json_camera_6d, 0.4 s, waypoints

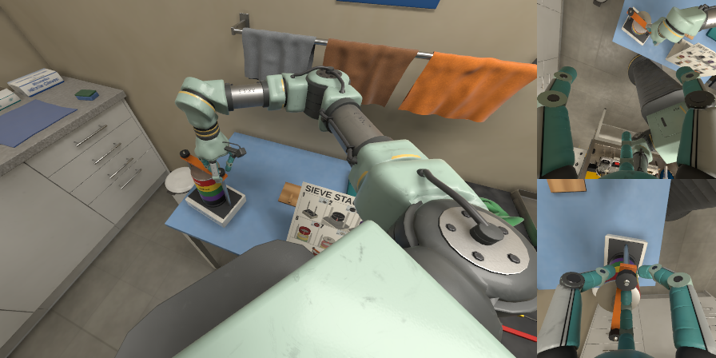R -152 -23 608, 0 62 78, -80 47 -37, 37, tips 0 -27 147, 23 14 146, -23 13 146. L -298 -215 164, 0 61 79, 85 -42 33, 142, tips 0 82 147, 71 -41 147, -71 -41 147. Base. Head -32 52. Camera 1531, 0 -61 -79
{"right": {"position": [-0.152, -0.023, 0.608], "rotation": [0.601, 0.626, -0.496, -0.799, 0.472, -0.373], "gripper": 0.037, "thumb": [0.000, -0.027, 0.147], "index": [0.023, 0.014, 0.146], "middle": [-0.023, 0.013, 0.146]}, "left": {"position": [-0.298, -0.215, 0.164], "rotation": [-0.530, -0.671, 0.519, 0.848, -0.418, 0.326], "gripper": 0.142, "thumb": [0.000, 0.082, 0.147], "index": [0.071, -0.041, 0.147], "middle": [-0.071, -0.041, 0.147]}, "base": [0.000, 0.000, 0.000], "head": [-0.558, 0.908]}

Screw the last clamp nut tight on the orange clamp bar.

{"right": {"position": [-0.153, -0.023, 0.607], "rotation": [0.938, 0.268, -0.219, -0.346, 0.738, -0.580], "gripper": 0.038, "thumb": [0.000, -0.027, 0.147], "index": [0.023, 0.014, 0.146], "middle": [-0.023, 0.013, 0.146]}, "left": {"position": [-0.298, -0.215, 0.164], "rotation": [-0.530, -0.671, 0.519, 0.848, -0.418, 0.325], "gripper": 0.142, "thumb": [0.000, 0.082, 0.147], "index": [0.071, -0.041, 0.147], "middle": [-0.071, -0.041, 0.147]}, "base": [0.000, 0.000, 0.000], "head": [-0.559, 0.907]}
